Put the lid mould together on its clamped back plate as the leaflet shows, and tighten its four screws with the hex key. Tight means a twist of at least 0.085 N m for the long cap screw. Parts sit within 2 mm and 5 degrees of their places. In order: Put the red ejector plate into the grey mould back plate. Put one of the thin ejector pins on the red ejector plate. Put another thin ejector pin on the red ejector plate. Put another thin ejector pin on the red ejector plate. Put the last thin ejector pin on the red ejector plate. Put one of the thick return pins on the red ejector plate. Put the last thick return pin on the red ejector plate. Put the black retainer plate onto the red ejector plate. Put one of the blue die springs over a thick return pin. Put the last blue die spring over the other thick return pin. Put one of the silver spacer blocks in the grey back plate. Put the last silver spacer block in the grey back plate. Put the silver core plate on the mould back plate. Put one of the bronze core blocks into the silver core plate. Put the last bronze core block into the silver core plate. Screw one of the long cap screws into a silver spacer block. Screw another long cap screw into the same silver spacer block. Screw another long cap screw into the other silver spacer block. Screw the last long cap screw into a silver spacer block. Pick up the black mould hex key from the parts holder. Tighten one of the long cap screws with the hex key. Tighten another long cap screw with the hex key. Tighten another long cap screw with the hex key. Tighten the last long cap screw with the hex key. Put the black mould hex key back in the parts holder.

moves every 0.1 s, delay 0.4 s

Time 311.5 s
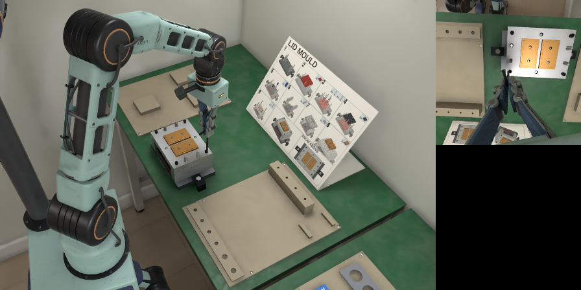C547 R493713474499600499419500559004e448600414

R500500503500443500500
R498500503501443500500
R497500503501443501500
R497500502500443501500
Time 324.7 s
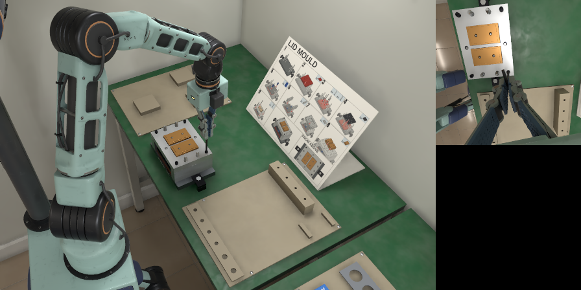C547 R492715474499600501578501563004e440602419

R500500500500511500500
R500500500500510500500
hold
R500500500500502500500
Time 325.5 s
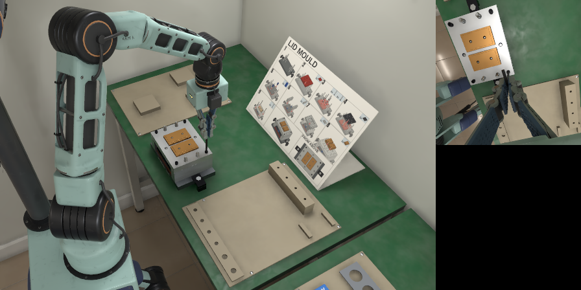C547 R492715474499600501587501549004e439602420

R500500500500519500500
R500500500500494501500
hold
hold
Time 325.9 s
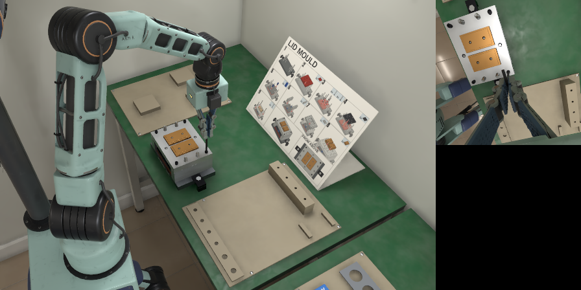C547 R492715474499600501589500545004e439602420

hold
hold
R500500500500505500500
R500500500500509500500
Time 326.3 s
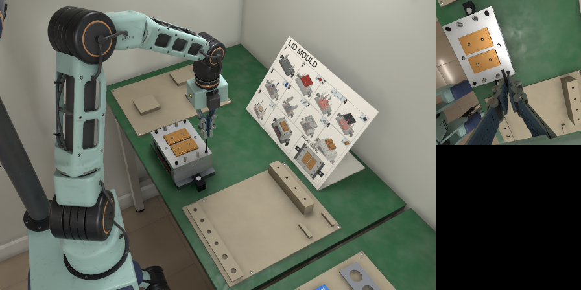C547 R492715474498600501590501544004e439602420

R500500500500511499500
R500500500500511499500
R500500500500508500500
hold
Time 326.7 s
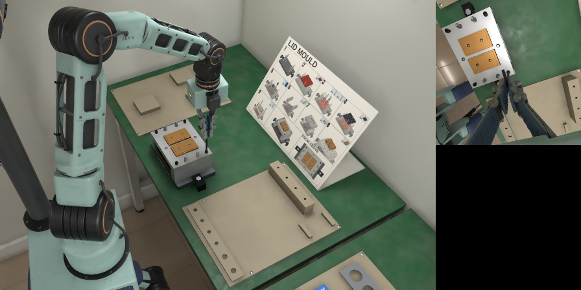C547 R492715474498600501592501539004e439602420

R500500500499502501500
hold
hold
R500500500499488502500
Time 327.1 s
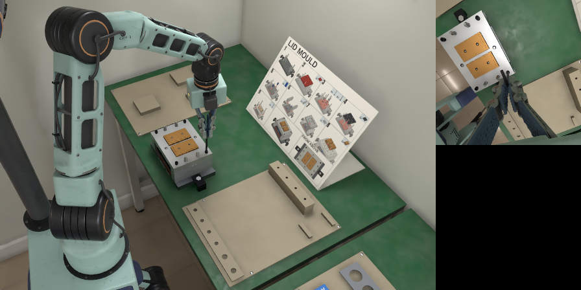C547 R492715474500600502596499529004e438601420

R500500500499477502500
R501500500500483501500
hold
R500500500500499499500
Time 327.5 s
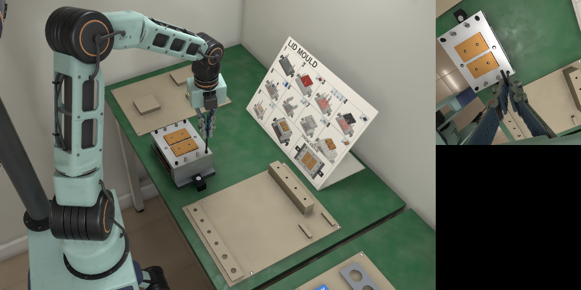C547 R492715474500600502595500531004e438602420

R500500500500499499500
hold
hold
R500497500
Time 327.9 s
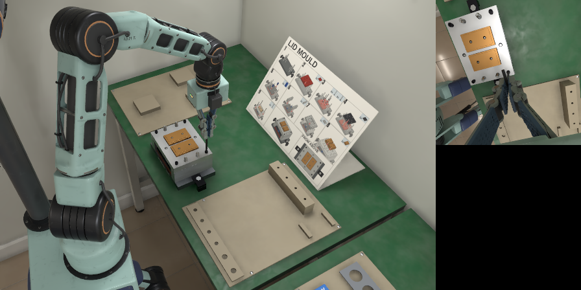C547 R492715474498600501587501549004e440602420

R500494500
R500490500500496500500
R499488500500491500500
R495488503500477500500
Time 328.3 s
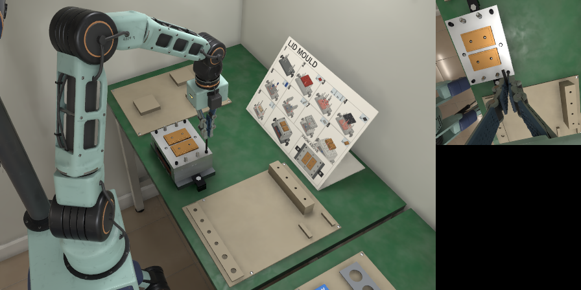C547 R492715474499600501587501550004e440602420

R489489506500463500500
R485493507499453500500
R484497508499447501500
R485500509500445501500
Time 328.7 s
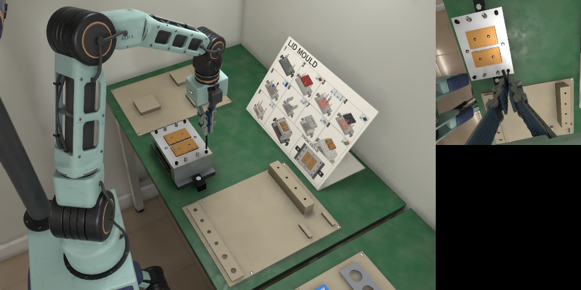C547 R492710475499600501580500559004e439601417

R485501509500444501500
R484500508500444501500e499500500
R483500508500444501500
R483500508500444501500
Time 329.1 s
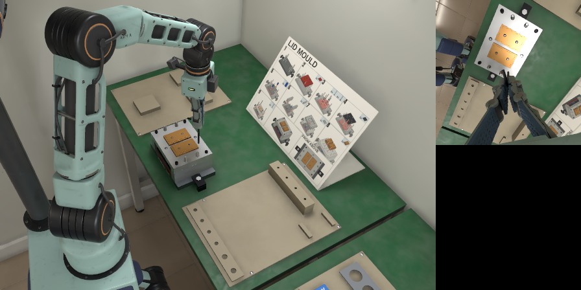C547 R486708478499600499520501598004e440599415

R485500507500445501500
R484500508500444501500
R484500509500444501500
R484500509500444500500
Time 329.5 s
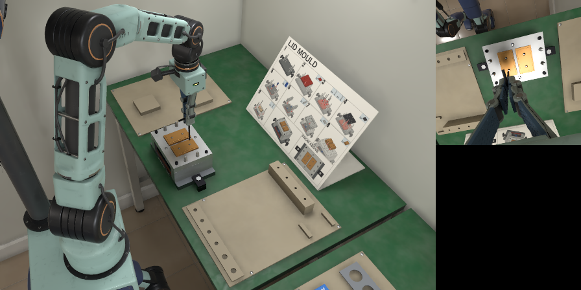C547 R478708482500600498439501579004e440599414

R484500508500444501500
R485500508500444501500
R485500509500444501500e499500501
R484500509500444501500
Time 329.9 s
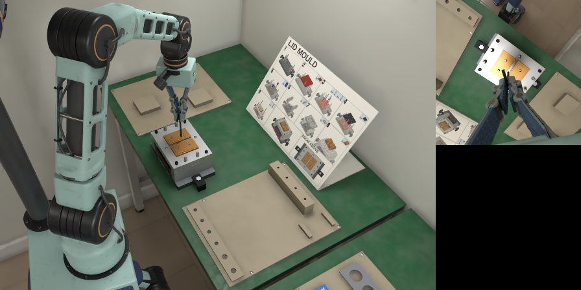C547 R471708485501600498400501507004e441599414

R483500509500444501500
R485501508500444501500
R484501508500444501500
R484500508500444501500
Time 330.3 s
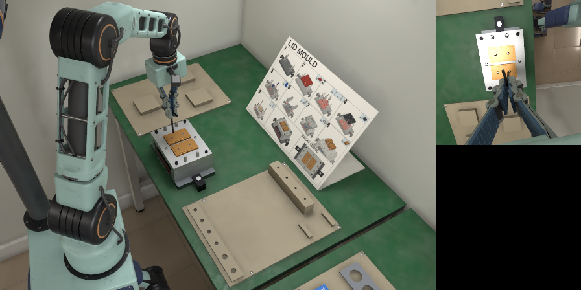C547 R465708489502600499428501430004e442599414

R484501509500445501500
R484504509500452501500
R484507508501461501500
R490508505501477500500e499502505
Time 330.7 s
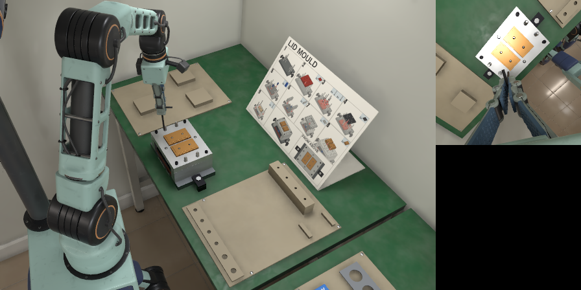C547 R457708492502600500506500400004e443600415

R497508501500491500500
R500505500
hold
R500500500500500500500
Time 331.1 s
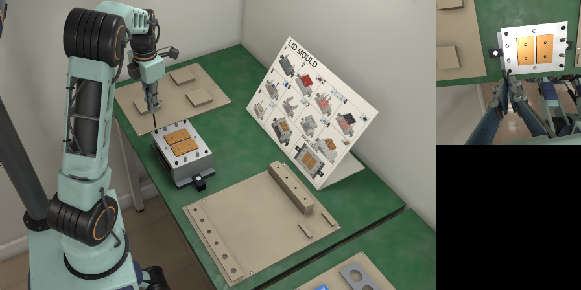C547 R451710496501600501566500425004e445601417

hold
hold
R502500496500497500500
R503501494501495500500
R503501496
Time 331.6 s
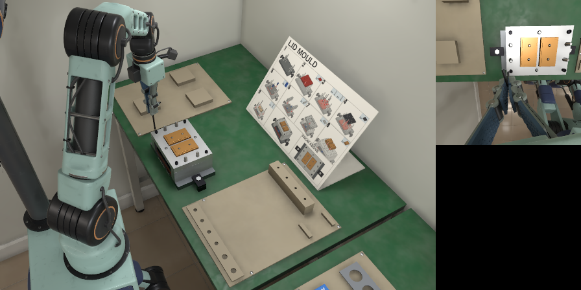C547 R451712496501600501569500428004e445602418

R501501499500499500500
R500504500
R500506500
R500504500500505500500
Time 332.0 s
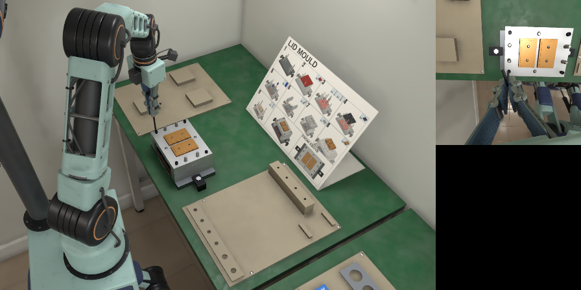C547 R451712495501600502572500431004e445601417

R500501500500514500500
R500501500500532500500
R500501500500549500500
R499501500500557499500
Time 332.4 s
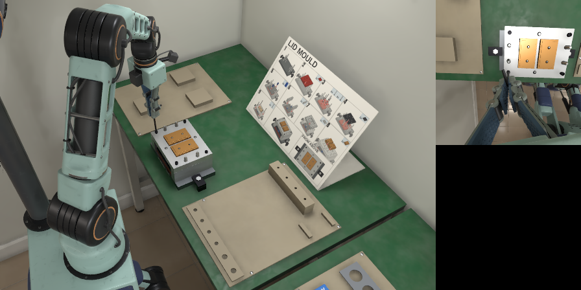C547 R452714495501600501572500431004e446601417

R499501500500558499500
R500501500500558500500
R500501500500558500500
R500501500500558500500e488501504
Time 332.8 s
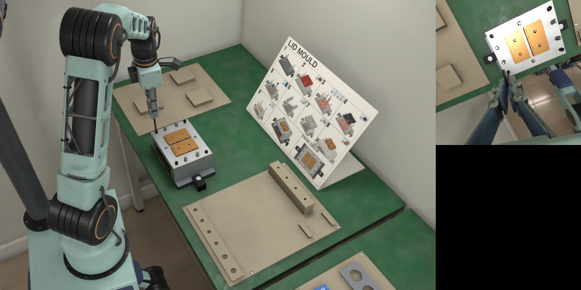C547 R451714495501600501525501403004e444601418

R500501500500557500500
R500501500500557499500
R500501500500558499500
R500501500500558500500
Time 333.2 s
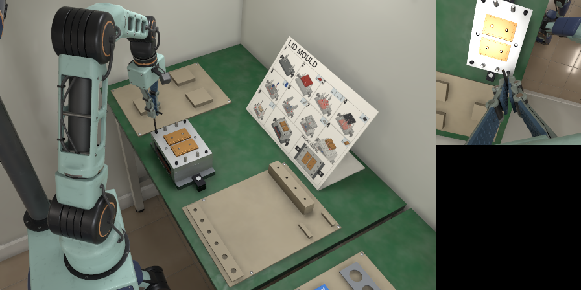C547 R451714495502600500441501419004e440601419

R500501500500558500500
R500501500500558500500
R500501499500558500500
R500501499500558500500e488502503
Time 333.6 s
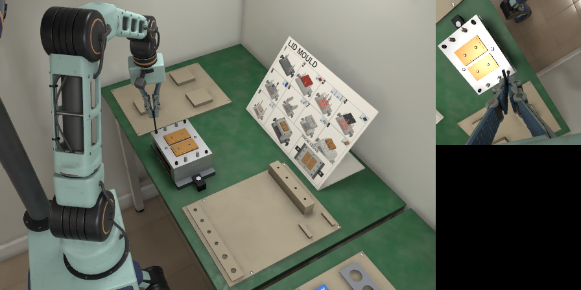C547 R451714495502600500400502492004e436601420

R500501500500558500500
R499501500500557499500
R500501500500558499500
R500501499500558500500
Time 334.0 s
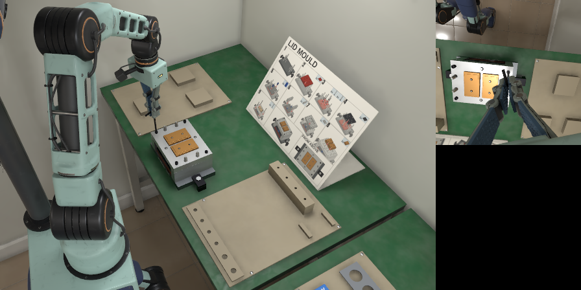C547 R452714495500600500430500572004e432602421

R500501499500557500500
R500501500500558500500
R500501500500558500500e486503504
R500501500500558500500
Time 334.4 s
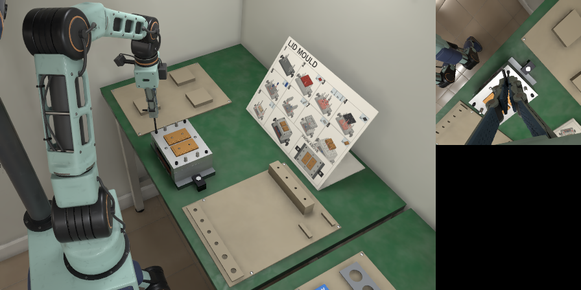C547 R452714495500600500510500600004e427602422

R499501500500553499500
R499501500500533499500
R500501500500512500500
hold
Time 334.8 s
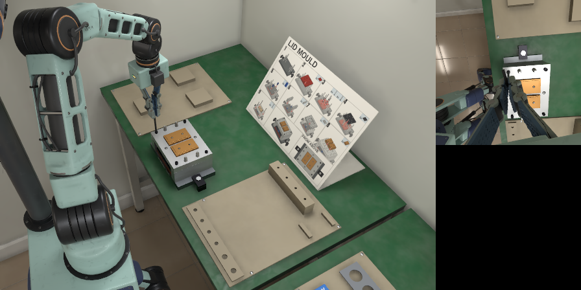C547 R452714495499600501583500556004e423603423

hold
R500500500500495500500
R500500500500491500500
R500497500500493500500
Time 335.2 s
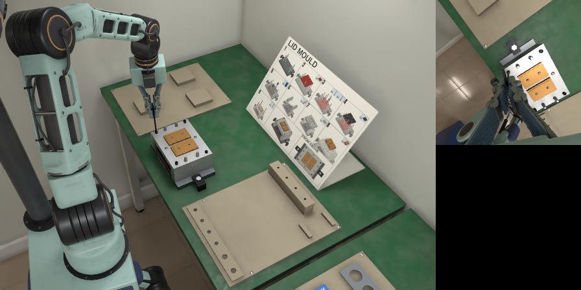C547 R452714495500600501598500519004e419604423

R500495500500494500500
R500495500500482500500
R500497500500466500500
R500498500499454501500
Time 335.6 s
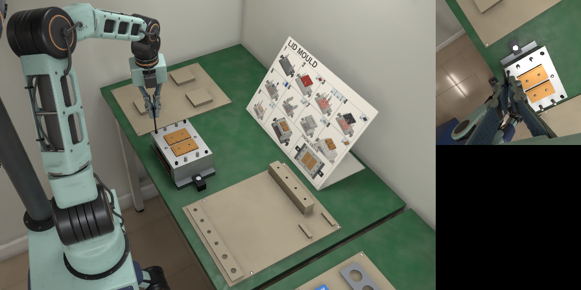C547 R452714495500600501596500526004e420604423

R500499500499447501500
R500500500500444501500
R500500499500443501500e508498497
R500500499500442500500
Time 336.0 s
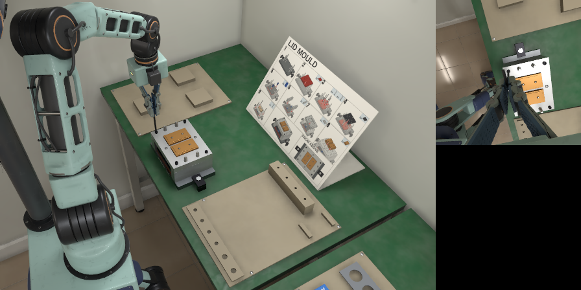C547 R452712494500600500580500560004e422603422

R500500499500443500500
R501500499499443501500
R502500499499443501500
R502500500500443501500
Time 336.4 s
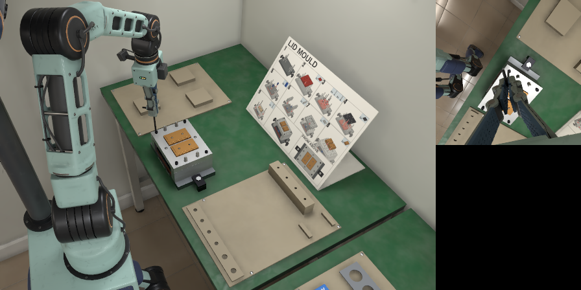C547 R452712494500600500508500600004e427602421

R502500501500442501500
R502500501500443500500e506500500
R501500502500442500500
R500500502500443501500
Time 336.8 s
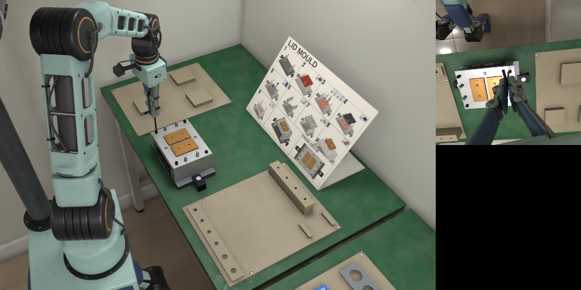C547 R452712494500600499429501570004e431601420

R501500503499444501500
R500501503499443500500
R499500504500442500500
R498500503500442501500
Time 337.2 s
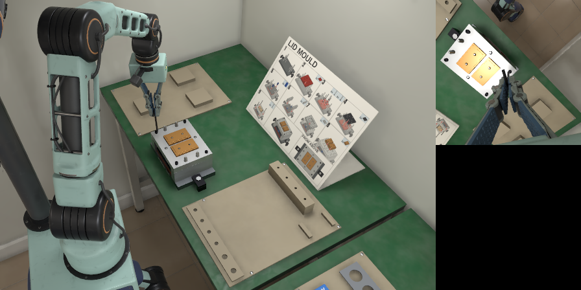C547 R453712495501600500400501491004e435601419

R498500503500442501500e506500500
R497500502500443501500
R495500501500443501500
R496500500500443500500
